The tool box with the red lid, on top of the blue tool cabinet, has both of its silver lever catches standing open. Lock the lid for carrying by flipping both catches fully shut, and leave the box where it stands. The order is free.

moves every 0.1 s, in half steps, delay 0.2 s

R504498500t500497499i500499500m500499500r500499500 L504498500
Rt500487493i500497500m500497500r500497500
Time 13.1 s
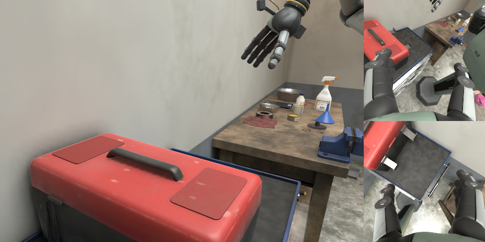C517 R555511432452588495489500599126t500425645i523574647m500574647r477574647e644472479 L561502302495547588597481515126t500576645i523426647m500426647r477426647e643458208

Rt500483489i500483505m500483505r500483505
Rt500484489i500483505m500483505r500483505
Ri500483504m500483504r500483504
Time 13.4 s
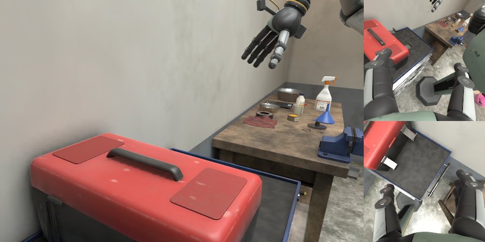C517 R556511433452588495489500599126t500419642i523571647m500571647r477571647e644472479 L562502303495547588597481515126t500576645i523426647m500426647r477426647e643458208

Ri500482503m500482503r500482503
Ri500482502m500482502r500482502
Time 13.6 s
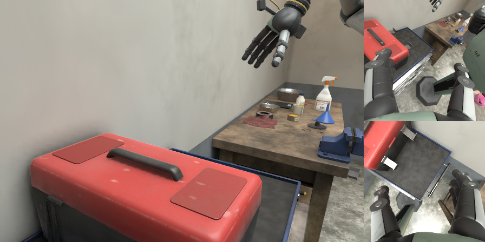C517 R556511433452588495489500599126t500410636i523559651m500559651r477559651e644472479 L562502303495547588597481515126t500576645i523426647m500426647r477426647e643458208

Ri500482501m500482501r500482501
Ri500483500m500483500r500483500
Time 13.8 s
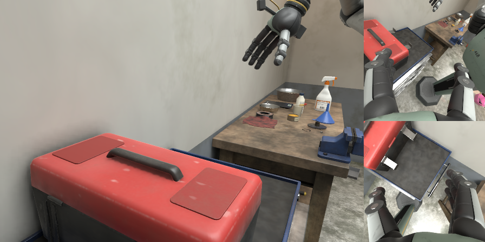C517 R556511433452588495489500599126t500406634i523550652m500550652r477550652e644472479 L562502303495547588597481515126t500576645i523426647m500426647r477426647e643458208

Ri500483499m500483499r500483499
Ri500483498m500483498r500483498
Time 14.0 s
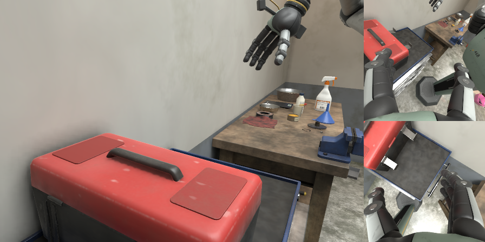C517 R556511433452588495489500599116t500406633i523539653m500539653r477539653e644472479 L562502303495547588597481515126t500576645i523426647m500426647r477426647e643458208

Ri500483497m500483497r500483497
Ri500483496m500483496r500483496
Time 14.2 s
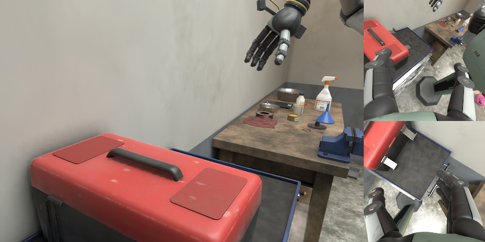C517 R556511433452588495489500599107t500405633i523530653m500530653r477530653e644472479 L562502303495547588597481515126t500576645i523426647m500426647r477426647e643458208

Ri500484495m500484495r500484495
Rt500500501i500484494m500484494r500484494
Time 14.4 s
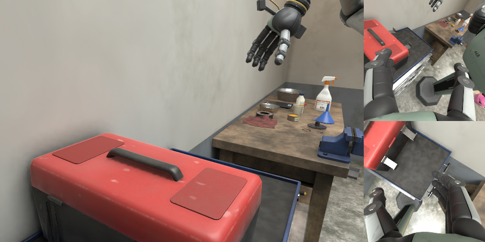C517 R556511433452588495489500599095t500405633i523517650m500517650r477517650e644472479 L562502303495547588597481515126t500576645i523426647m500426647r477426647e643458208

Ri500485494m500485494r500485494
R504498498t500499500i500485493m500485493r500485493
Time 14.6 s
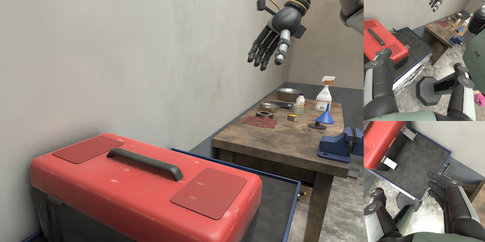C517 R556511433452588495489500599085t500405633i523508647m500508647r477508647e644472479 L562502303495547588597481515126t500576645i523426647m500426647r477426647e643458208

Rt500497498i500486492m500486492r500486492
R504498500i500487492m500487492r500487492
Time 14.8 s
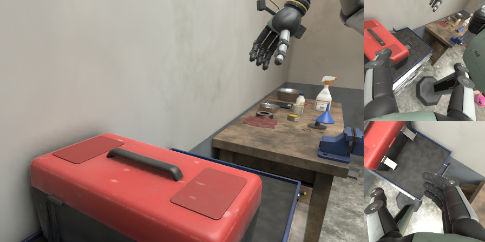C517 R556511433452588495489500599079t500405633i523501644m500501644r477501644e644472479 L562502303495547588597481515126t500576645i523426647m500426647r477426647e643458208

Ri500490492m500490492r500490492
Rt500500499i500493493m500493493r500493493
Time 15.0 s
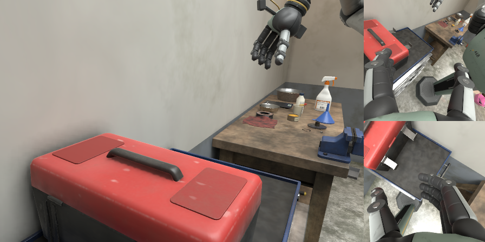C517 R556511432452588495489500599070t500403632i523491638m500491638r477491638e644472479 L562502302495547588597481516126t500576645i523426647m500426647r477426647e643458208

R502502498i500495494m500495494r500495494
R494522492498502496500t500500499i500496495m500496495r500496495e496488498
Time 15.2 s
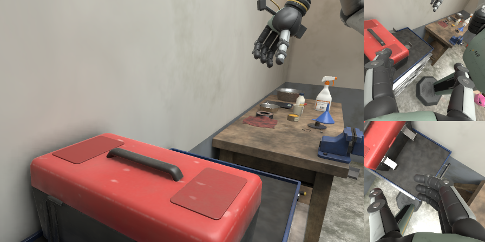C517 R556510432452588495489500599067t500402631i523486635m500486635r477486635e644472479 L562502302495547588597481516126t500576645i523426647m500426647r477426647e643458208

R484544488496502494500t500499499i500497495m500497495r500497495e494476492
R474566482494502490500t500499500i500498495m500498495r500498495e486466492
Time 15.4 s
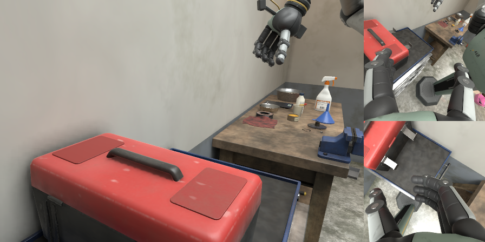C517 R555511432452588495489500599063t500403631i523484631m500484631r477484631e643471479 L562502303495547588597481516126t500576645i523426647m500426647r477426647e643458208

R470580480492504490500t500500501i500498495m500498495r500498495e472462488
R470590478492506490500t500499500i500498495m500498495r500498495e448484499
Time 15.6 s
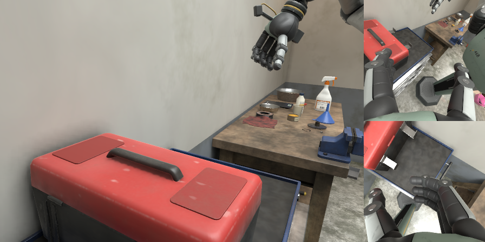C517 R553517431455589494490502599062t500402631i523482628m500482628r477482628e642467478 L562502302495547588597481516126t500576645i523426647m500426647r477426647e643458208

R470594478492504490500t500501500i500498495m500498495r500498495 L502500500
R470596478492504490500t500501501i500498495m500498495r500498495
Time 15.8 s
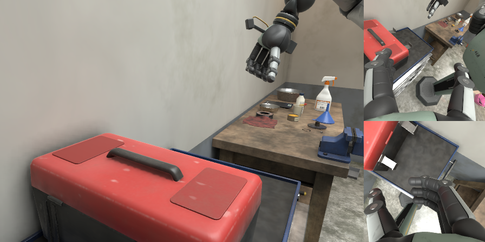C517 R549527429459591492492505600061t500402631i523481625m500481625r477481625e637465478 L562502302495547588597481516126t500576645i523426647m500426647r477426647e643458208

R470596480494504490500i500499495m500499495r500499495
R472598480494504490500t500499500i500499495m500499495r500499495
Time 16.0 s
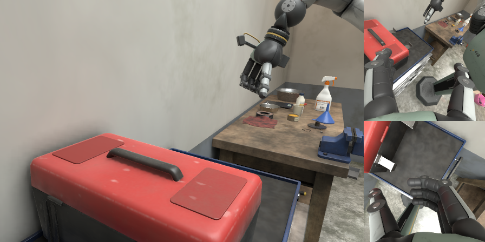C517 R545538426463592490494508599060t500402631i523479622m500479622r477479622e628468479 L561502302495547588597481516126t500576645i523426647m500426647r477426647e642458208

R474596480494504490500i500499495m500499495r500499495
R478588482494504492500i500499495m500499495r500499495
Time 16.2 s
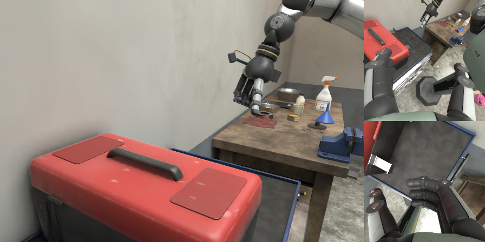C517 R542549425467594488496511599059t500403632i523479619m500479619r477479619e619473480 L561502303495547588597481516126t500576645i523426647m500426647r477426647e643458208

R482576484494502494500i500499495m500499495r500499495
R486560488496502496500i500499495m500499495r500499495
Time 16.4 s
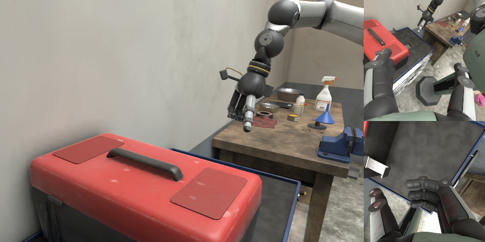C517 R538562422471595486498514599059t500402631i523478615m500478615r477478615e612479481 L561502303495547588597481516126t500576645i523426647m500426647r477426647e643458208

R492542490498502496500i500500495m500500495r500500495
R498520494i500500495m500500495r500500495
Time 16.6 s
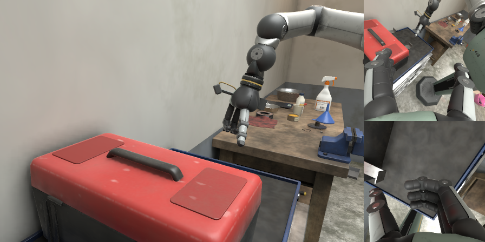C517 R536569421473595485499516599058t500402631i523477612m500477612r477477612e608483480 L561502303495547588597481516126t500576645i523426647m500426647r477426647e643458208

Rt500501501i500500495m500500495r500500495
Rt500502501i500500495m500500495r500500495
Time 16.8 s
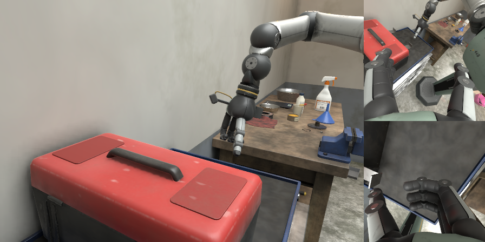C517 R536572421474595484500516599057t500403631i523477610m500477610r477477610e606486480 L561502303495547588597481516126t500576645i523426647m500426647r477426647e643458208

Ri500500495m500500495r500500495
Rt500502501i500500495m500500495r500500495
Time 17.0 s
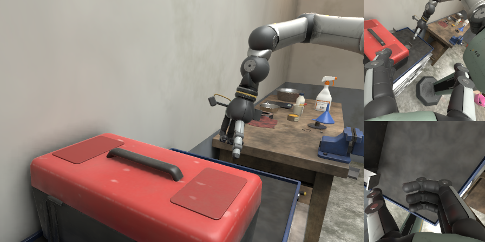C517 R535572421474595484500516599057t500402631i523477607m500477607r477477607e606486480 L561502303495547588597481516126t500576645i523426647m500426647r477426647e643458208

Rt500501501i500501495m500501495r500501495
R502508496i500501495m500501495r500501495
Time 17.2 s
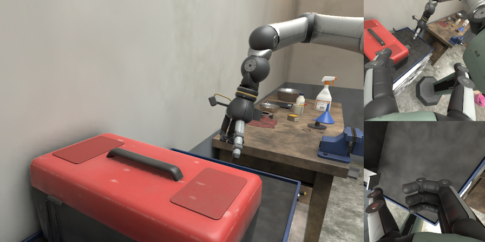C517 R536572421473595484500516599055t500405632i523477604m500477604r477477604e606486480 L562502302495547588597481516126t500576645i523426647m500426647r477426647e643458208

R500524490i500501496m500501496r500501496
R498542484t500501500
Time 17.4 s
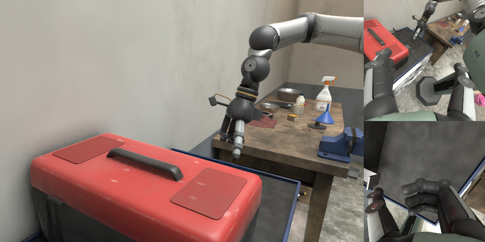C517 R535572421473595485500516599056t500405633i523478601m500478601r477478601e606486480 L561502303495547588597481516126t500576645i523426647m500426647r477426647e643458208

R494558478
R492564470
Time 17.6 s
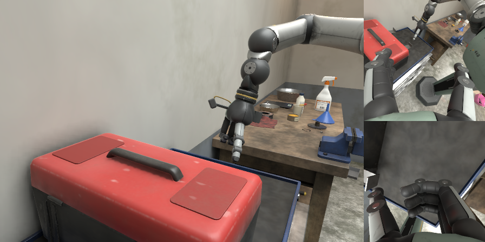C517 R535576419473595485500516599056t500405633i523478598m500478598r477478598e603489480 L562502303495547588597481516126t500576645i523426647m500426647r477426647e643458208

R490564462
R490552460
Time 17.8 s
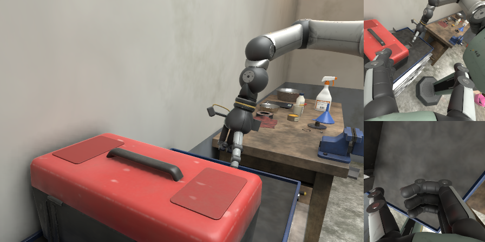C517 R534583417474595485500516599055t500406633i523478598m500478598r477478598e599496479 L561502302495547588597481516126t500576645i523426647m500426647r477426647e643458208

R490540462
R490524466500500502500
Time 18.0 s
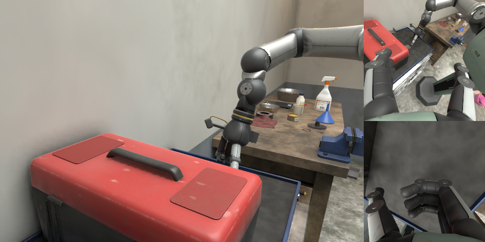C517 R532590413474595485500516599055t500406633i523478598m500478598r477478598e595504477 L561502303495547588597481516126t500576645i523426647m500426647r477426647e643458208

R492510468
R496492480
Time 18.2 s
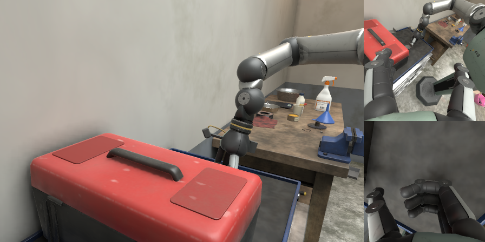C517 R531594409474595485500516599055t500406633i523478598m500478598r477478598e593509475 L561502303495547588597481516126t500576645i523426647m500426647r477426647e643458208

R500474494
R504462506
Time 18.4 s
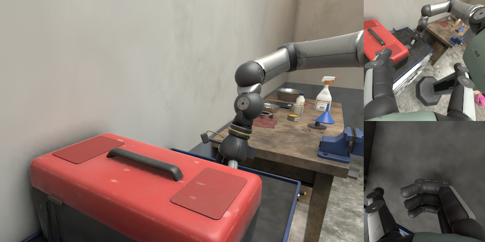C517 R530594405473595484500516599055t500406633i523478598m500478598r477478598e591512474 L561502302495547588597481516126t500576645i523426647m500426647r477426647e643458208

R506454508
R506450506t500499500
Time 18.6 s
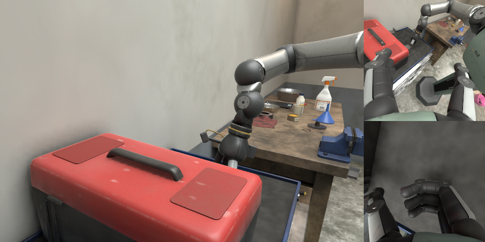C517 R530592406473595485500516599054t500407633i523478598m500478598r477478598e591510475 L561502303495547588597481516126t500576645i523426647m500426647r477426647e643458208

R502446504
R498446498500500500500
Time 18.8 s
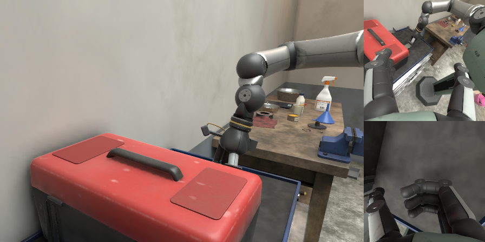C517 R530587407473595484500516599054t500407633i523478598m500478598r477478598e592507475 L562502303495547588597481516126t500576645i523426647m500426647r477426647e643458208

R494448492
R492450482t500500499
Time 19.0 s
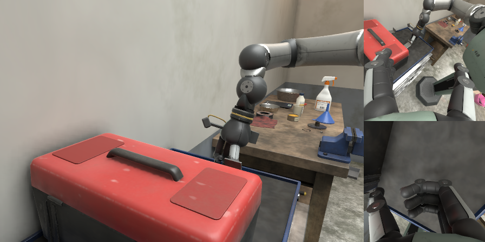C517 R530581407473595485500516599055t500406634i523478598m500478598r477478598e592506475 L562502303495547588597481516126t500576645i523426647m500426647r477426647e643458208

R488454476t500498498e462514476
R484462470t500497496e458498476
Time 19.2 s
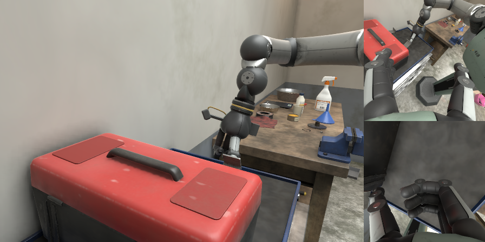C517 R529575406473595484500516599055t500406634i523478598m500478598r477478598e590507474 L561502303495547588597481516126t500576645i523426647m500426647r477426647e643458208

R484468470502500500500e458480478
R486472472t500498497e462478478
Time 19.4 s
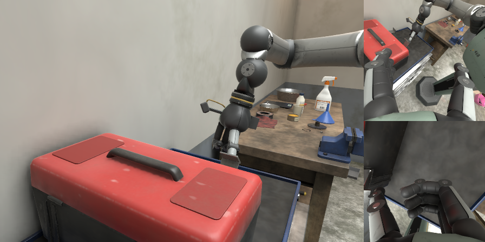C517 R527571403473595484500516599054t500407634i523478598m500478598r477478598e585507472 L561502303495547588597481516126t500576645i523426647m500426647r477426647e643458208

R486478474t500500499e464482476
R488486476t500503503e472484482
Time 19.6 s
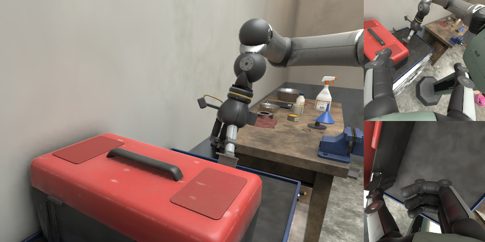C517 R526568400473595485500516599055t500406632i523478598m500478598r477478598e581504470 L561502303495547588597481516126t500576645i523426647m500426647r477426647e643458208

R494492486t500505505
Rt500502503
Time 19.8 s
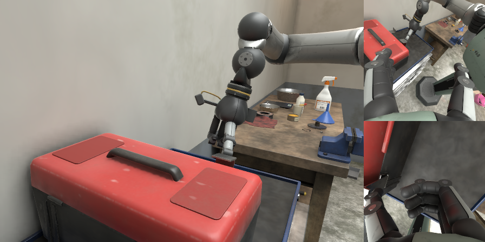C517 R524567397474595485500516599055t500405631i523478598m500478598r477478598e578502468 L561502302495547588597481516126t500576645i523426647m500426647r477426647e643458208

Rt500499500
R504498502500498502500
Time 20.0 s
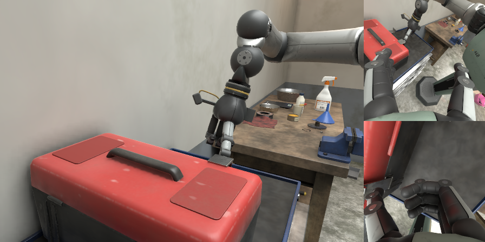C517 R523566395474595484500516599053t500408634i523478598m500478598r477478598e578502467 L561502302495547588597481516126t500576645i523426647m500426647r477426647e643458208

hold
R502498500500500500500
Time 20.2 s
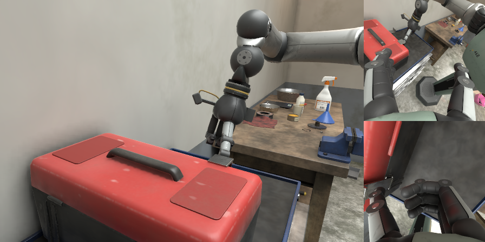C517 R523566396474595484500516599054t500407634i523478598m500478598r477478598e578502467 L561502302495547588597481516126t500576645i523426647m500426647r477426647e643458208

R500500500
R494506510
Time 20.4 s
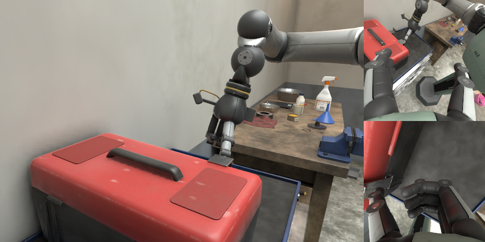C517 R523566396473595484499516599055t500406633i523478598m500478598r477478598e578502467 L562502303495547588597481516126t500576645i523426647m500426647r477426647e643458208

R488516524e512492510
R480524540500502500500
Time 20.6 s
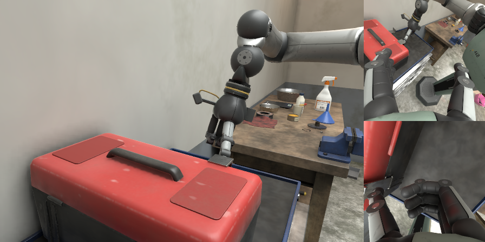C517 R522567397473595484500516599055t500406633i523478598m500478598r477478598e578502468 L561502302495547588597481516126t500576645i523426647m500426647r477426647e643458208

R473530552500504502500
R467540562500506502500
